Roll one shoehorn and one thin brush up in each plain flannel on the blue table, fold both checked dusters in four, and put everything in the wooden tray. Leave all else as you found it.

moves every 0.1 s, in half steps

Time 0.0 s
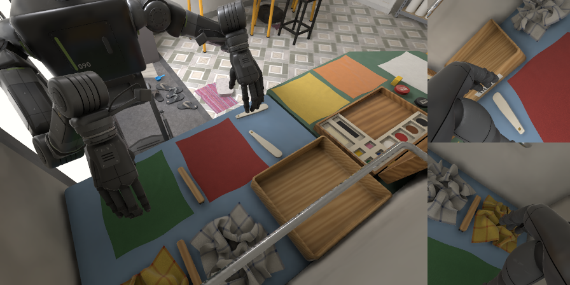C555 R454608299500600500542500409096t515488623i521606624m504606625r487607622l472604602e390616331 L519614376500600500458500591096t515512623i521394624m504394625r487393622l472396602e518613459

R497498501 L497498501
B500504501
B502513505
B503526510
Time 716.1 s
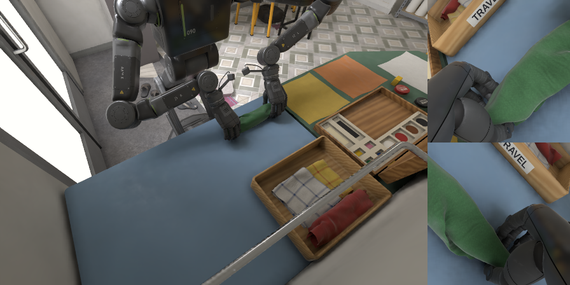C555 R513661378500600500568500426029t515524624i521566625m504569625r487563622l473565609e422628371 L555662405500600500465500594031t515476624i520430625m504429625r487434622l472432609e605579469

Rt501510498i500495499m500497500 Lt501491498i500506499m500503500
Rt501509498i500495499m500496500r500498500l500498500 Lt500492499i500505499m500503500r500501500l500501500
Rt500507499i500495499r500497500l500497500 Lt500494499i500505499m500504500r500502500l500503500
Rm500497499 Lr500503500
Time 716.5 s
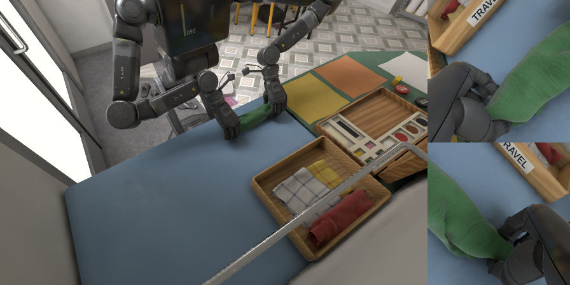C555 R513661378500600500568500426013t516535622i521561624m504565625r487562622l473564609e422628371 L555662405500600500465500594017t516466622i520436624m504433625r487436622l472433609e605579469

Rt500503500i500497500m500497500r500497500l500497500 Lt500497500i500503500m500503500r500503500l500503500
Rt500502500i500497500m500497500r500497500l500497500 Lt500497500i500503500m500503500r500503500l500503500
Rt500499500i500499500 Lr500503500
Rt499498501r500497500l500497500 Li500503500m500502500r500503500l500503500
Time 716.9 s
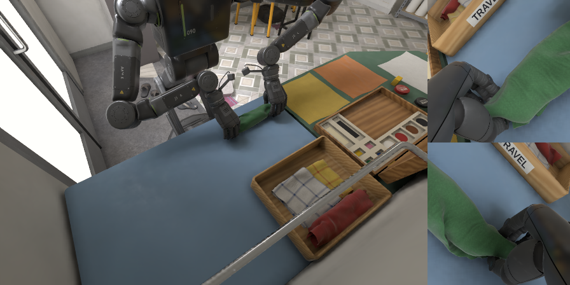C555 R513661378500600500568500426008t516537622i521558624m504562625r487559622l473561609e422628371 L555662405500600500465500594011t516464622i520439624m504436625r487439622l472437609e605579469

Rt499500500i500499500m500498500 Lt500498500i500503500m500502500r500503500l500503500
Rt500504499i500497500 Lt500497499i500504499m500503499
Rt501506498i500496499m500498499r500499500l500499500 Lt500496499r500502500l500502500
Ri500496499m500498499r500498500l499498500 Lt500496499i500504499m500503500r500502500l500502500
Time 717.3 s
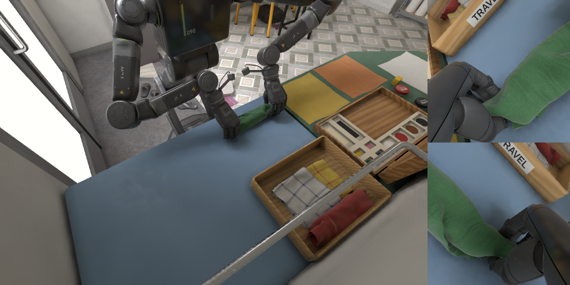C555 R513661378500600500568500426005t516538622i521556624m504560624r487556622l473558609e422628371 L555662405500600500465500594006t516462622i520442624m504440624r487442622l472440609e605579469

Rt500504499
hold
Rm500499500 Lt500497500i500503500m500501500r500501500l500501500
Rm500499500 Lt500496499r500502500l500501500
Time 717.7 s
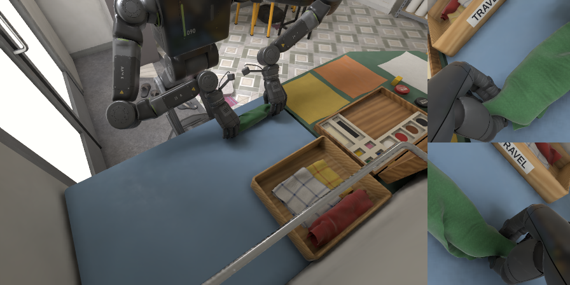C555 R513661378500600500568500426002t516540622i521555624m504558624r487554622l472556609e422628371 L555661405500600500465500594003t516460622i520443624m504441624r487444622l472442609e605579469

Ri500497499r500499500 Li500503499m500502499l500502500
Rt500503499m500498500l500499500 Lt500496499i500504499r500502500
R500496500 L499496502m500502500
R500490500 L499490502
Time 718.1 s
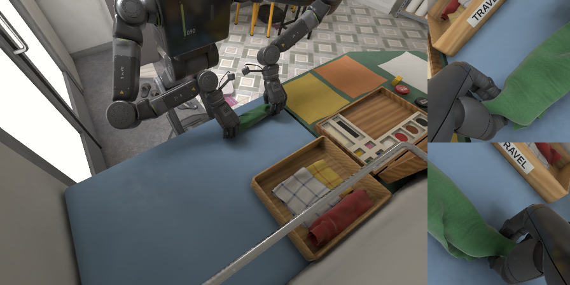C555 R513661378500600500568500426002t516540622i521555624m504557624r487554622l472556609e422628371 L555661405500600500465500594001t516459622i521444625m504443624r487446622l472444609e605579470

R498480499498500499500t500504499 L498480499496500499500t500496499m500502500r500501500l501501500
R498474499496500499500i500497499 L499474497495500496500t500495499i500504499
R500470500493500496500 L501470498493500496500i500505499r500501500l500502500
R501470498491500495500m500499500r500499500l500499500e503488491 L501470498493500496500m500502500r500501500
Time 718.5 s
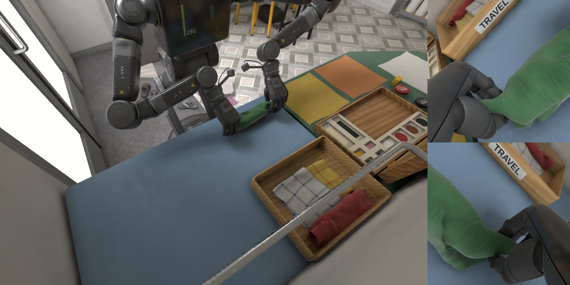C555 R513656378502600496567496426001t516540622i521555624m504557624r487553622l472555609e422627370 L555656404502600496465504593000t516458623i521444625m504444624r487447622l472445609e605577471

R501470496489500494500i499496499 L501470496491500495500t500495498i500506498r500502500
R503470492489500494500 L501470492488500492500m500503499l500501500
R501472492488500492500t500504499 L501470492488500492500t500494498l500501500
R501472490488500492500m500499500 L501472490487500494500i499506498
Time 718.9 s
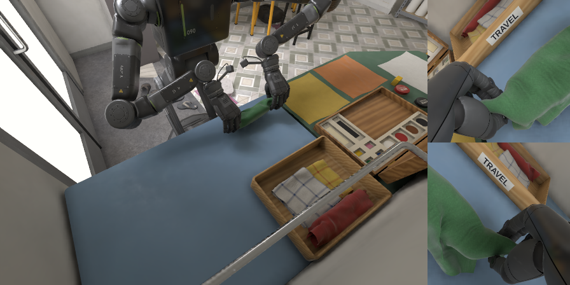C555 R514650376508599488567486427001t516540622i521555624m504557624r487553622l472554609e423625369 L556650402507599489465513593000t516459623i521444625m504445624r487449622l472447609e605576471

R501474490487500494500 L503474491487500494500
R504474489489500494500i500496499m500498500r500499500 L506476489489500494500e500492500
R506476489489500494500t500505499l500499500 L506476487490500492500e501492498
R505476485489500494500i500495499 L505476485490500492500e499492496
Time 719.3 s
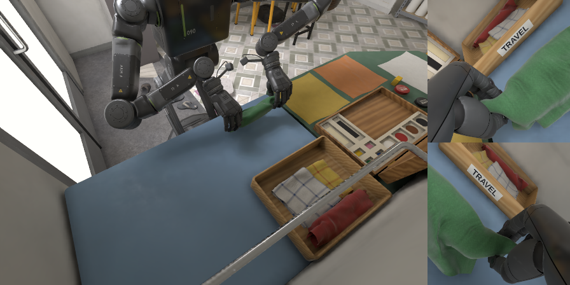C555 R515645373512597480566478428001t516540623i521555625m504556625r487552622l472554609e423624368 L558645399512597481466522591000t516459623i521444625m504445624r487449622l472447609e606575472

R505478485489500494500m500498499 L505478485489500494500
R505480485491500495500t500506498i500494498r500499500l500499500 L507480486491500495500
R504484489493500496500m500497499l500499500 L506482487493500496500
R503486491493500496500 L503486491493500496500
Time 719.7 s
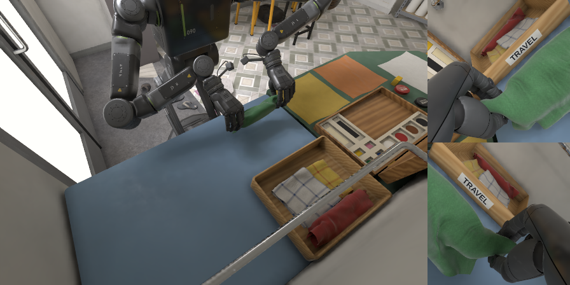C555 R517642370515596475565471430000t516540623i521555625m504556625r487551622l472553609e423622367 L559642396515596475467529590000t516459623i521444625m504445624r487449622l472447609e605574471

R502492494 L502492494
R501496498r500499500l500499500
Rt500507498 L500496500
hold
Ri499494498
R497498501
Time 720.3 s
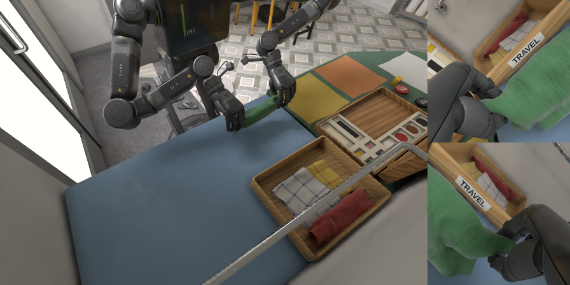C555 R517641369516595474565470430000t516540623i521555625m504555625r487550622l472552609e423622367 L560641395516595474467530590000t516459623i521444625m504445624r487449622l472447609e605574471

hold
hold
R503490491497500497500i500493498m500497499 L505490491496500499500
R511480480491500495500 L511480480491500495500
R517472468487500494500 L517472470488500492500
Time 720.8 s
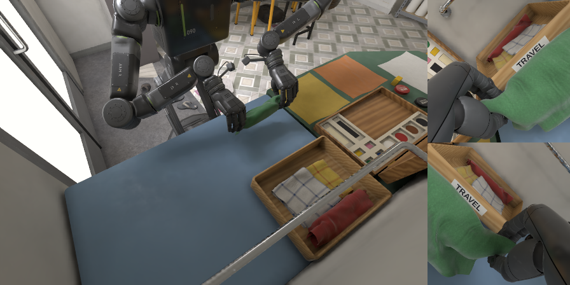C555 R519639366518594470564466432000t516540623i521554625m504555625r487550622l472552609e423622366 L561639392518594470468534588000t516459623i521444625m504445624r487449622l472447609e605574472

R521470463486500491500t500508498r500499500l500499500 L519470462486500491500e500486494
R523470457486500491500m500497499e505482487 L523470457486500491500
R524472455486500491500 L523474457486500491500
R524478455488500492500i499492498m500496499r500499500l500499500 L525478458487500494500
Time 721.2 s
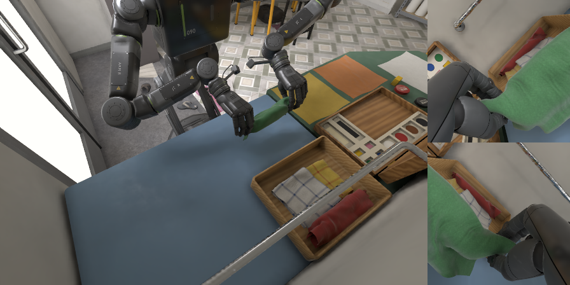C555 R524634358523590462562457435000t516540624i521555626m504555625r487549622l472551609e425619364 L566634384524590463470543585000t516459623i521444625m504445624r487449622l472447609e605572470

R523484457488500492500t500509497 L526482456487500494500
R526484456488500492500i499492497 L526484454487500494500
R526486454489500494500i499491497r500499500l500499500 L524486453487500494500e496500486
R525486452489500494500m500496498 L526488454490500492500e495498484
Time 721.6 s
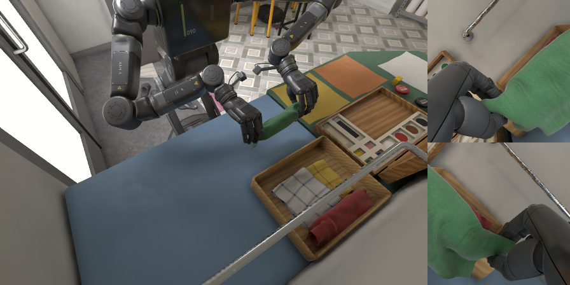C555 R530631347527585455560448439000t516539624i521554626m504554626r487548622l472550609e426618363 L573631373528585455473552581000t516459623i521444625m504445624r487449622l472447609e604573468

R525488452489500494500 L527488452490500492500e495500484
R527490452490500492500t501510496 L527490452489500494500e496506486
R529492453490500492500r500499500l500499500 L527492452489500494500e495506484
R527496452489500494500 L526496454491500495500e495508484
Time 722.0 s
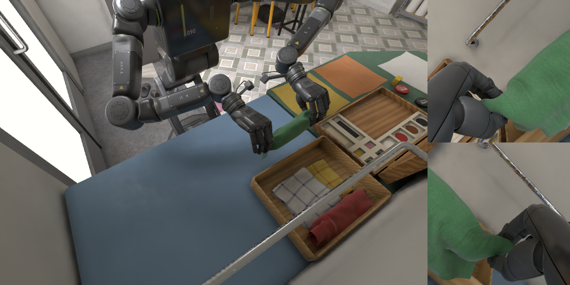C555 R537629337531580449557441443000t516539624i521553626m503554625r487547622l472549610e429617363 L579629362532580449475559577000t516459623i521444625m504445624r487449622l472447609e603574464

R527498452491500495500 L527496452491500495500e491510478
R527500452491500495500 L527498452491500495500e491512478
R527500452491500495500 L529498453491500495500e491512478
R527500452491500495500 L529502453491500495500e491516478
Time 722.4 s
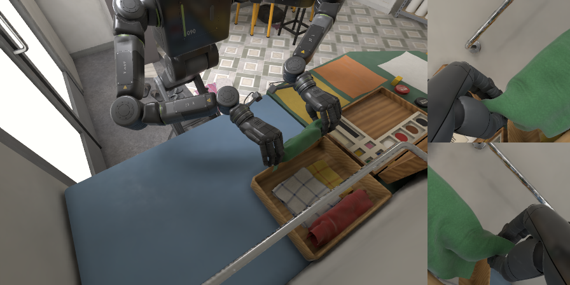C555 R543630326534576444555436447000t516539624i521553626m503554625r487547622l472549609e433616362 L586629352534576445477564574000t516459623i521444625m504445624r487449622l472447609e601576459

R527500452492500493500 L529500453491500495500e488516475
R527500452492500493500 L527500452491500495500e486514474
R527502452493500496500 L526502454493500496500e486516474
R526502454494500498500 L526502454495500496500e484516471
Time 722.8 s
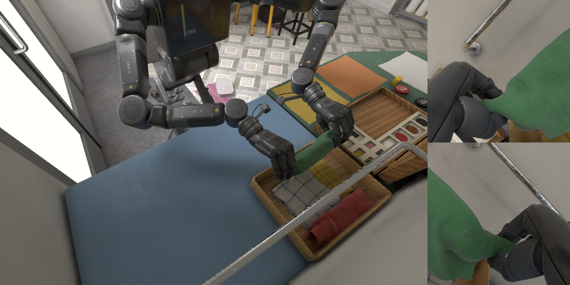C555 R549630315536572441553432450000t516539624i521553626m503554625r487547622l472549609e439616363 L592630342537572441480568570000t516459623i521444625m504445624r487449622l472447609e599579454

R526504454494500498500 L529504453494500498500e483516471
R528502450495500496500 L530502451494500498500e479516468
R530504451497500497500 L527504452e478518467
R527508452497500497500 L527506452497500497500e476520466
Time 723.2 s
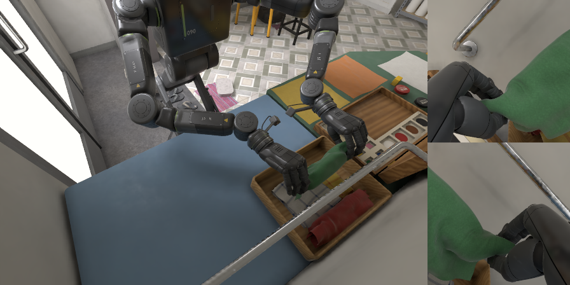C555 R556632305537570439552429452000t516539624i521553626m503554625r487547622l472549609e446615363 L598632331537570439480570568000t516459623i521444625m504445624r487449622l472447609e595582448

R526508454 L528510455e472524463
R526510454 L528512455496500499500e470526464
R526512454498500499500 L526512456
R522518459 L522514461
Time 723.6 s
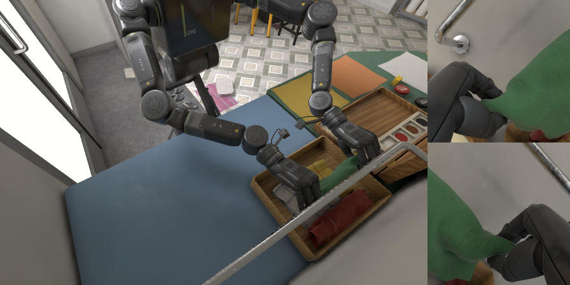C555 R561634296538569438552429452000t516539624i521553626m503554625r487547622l472549609e456613365 L604634322538569438481572567000t516459623i521444625m504445624r487449622l472447609e589587441

R520516467 L520516467
R515514475 L515514474
R510510484 L508510482
R503504492 L503504492
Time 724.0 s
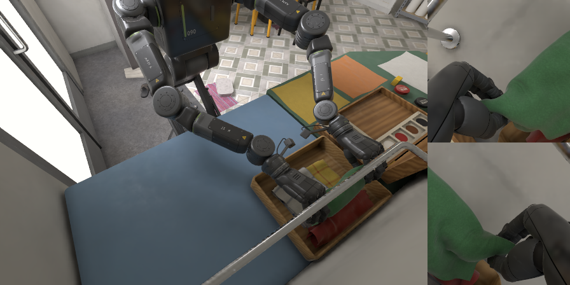C555 R565638290538569438552429453000t516539624i521553626m503554625r487547622l472549609e465612368 L608638316538569438481572567000t516459623i521444625m504445624r487449622l472447609e583592435

L500500500
hold
hold
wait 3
R497496503 L499496504
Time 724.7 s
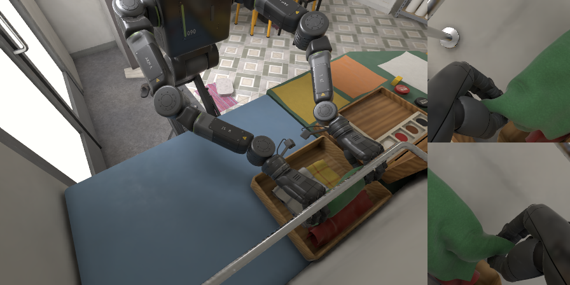C555 R565638290538568438551428453000t516539624i521553626m503554625r487547622l472549609e465612368 L608638316538568438481572567000t516459623i521444625m504445624r487449622l472447609e583593435

hold
hold
hold
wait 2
R497502503498500499500 L497502503
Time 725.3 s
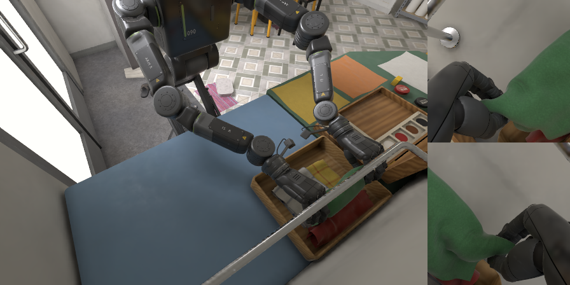C555 R565638290538568438551428453000t516539624i521553626m503554625r487547622l472549609e465612368 L608638316538568438481572567000t516459623i521444625m504445624r487449622l472447609e583592435

R496510505 L496508505499500497500
R494518506498500499500 L496516507
R494520506499500497500 L495518509496500499500
R493520508 L492518510
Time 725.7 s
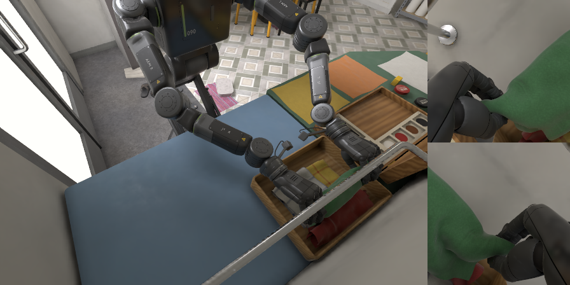C555 R565642290539567437551427454000t516539624i521553626m503554625r487547622l472549609e465614370 L607642317539567437482573566000t516459623i521444625m504445624r487449622l472447609e582595436

R494516513 L492514512
R490516516 L490512516e501502503
R488514517 L489514520
R488514517 L489512520
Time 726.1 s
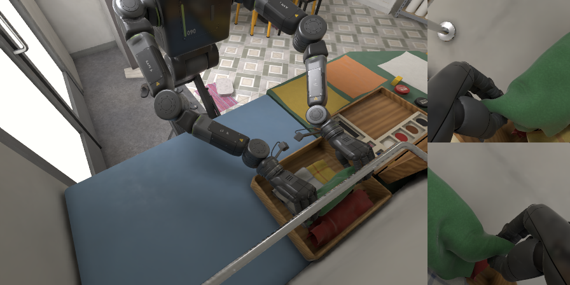C555 R564646293539567437551427454000t516539624i521553626m503554625r487547622l472549609e463617371 L606645319539567436482573566000t516459623i521444625m504445624r487449622l472447609e583596437

R487516519e484510499 L490516518
R489514520 L488512515502500501500
R488514517501500503500 L488512515504500501500
R490514516505500504500 L490510516506500502500
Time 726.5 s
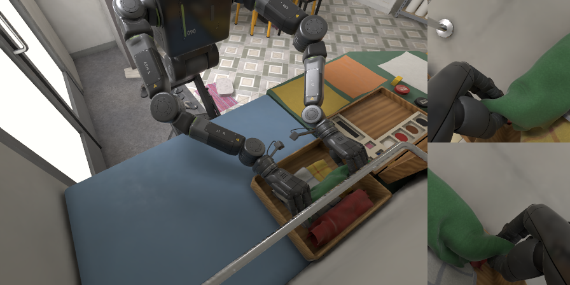C555 R561650296539568437551428454000t516539624i521553626m503554625r487547622l472549609e460620371 L604648322538568437481572567000t516459623i521444625m504445624r487449622l472447609e585597439

R491510514505500504500 L491510514506500502500
R494506511506500502500 L494506511504500501500
R496504507 L494504506503500503500
R496500505502500501500
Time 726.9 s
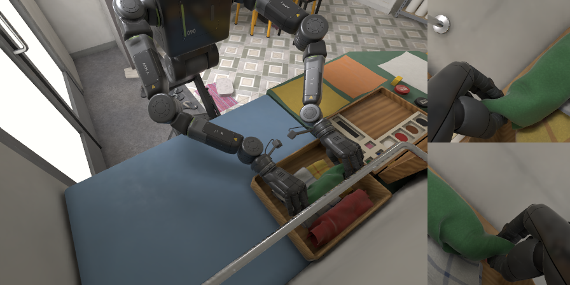C555 R560652298537570440552430451000t516539624i521553626m503554625r487547622l472549609e458620371 L603651324538570439480570569000t516459623i521444625m504445624r487449622l472447609e586597440

R497498503
hold
hold
hold
Rt500508497i500495497m501498499r500503500l499502500 Lt500496499i500504499m500501500r500498500l500499500
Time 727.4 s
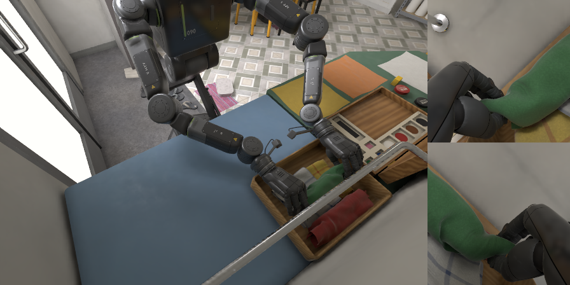C555 R560652299537571440553431451000t516539624i521553626m503554625r487547622l472549609e458620371 L602651325537571440480569569000t516459623i521444625m504445624r487449622l472447609e586597440

R500496500502500501500t500498499i500505499m501507500r500508500l498509501 Lt499506501i500496500m500493501r500491500l499491501
Rt499486501i500514500m501513500r500522500l499521501 L499496502502500501500t499517502i500486501m500486501r500481500l500482500
R497496501502500501500t499481501i500519500m500517500r499526501l500521500 L499496502504500501500t499521501i500483500m500486500l501481500
R497498501501500503500t500483501i500516500m500514500r500518500l501514499 Lt500516501m500488500r500490499l501487499
